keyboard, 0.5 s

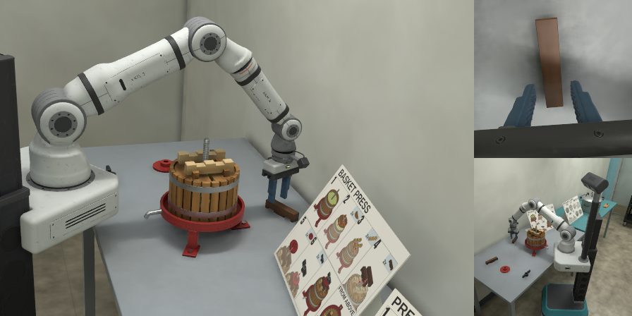R 187 829 1662, -1 100 0, -74 -1 -67, 42. Base. Camera 1629, 3 39 92, 100 -8 0

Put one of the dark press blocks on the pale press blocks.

> a1 f20
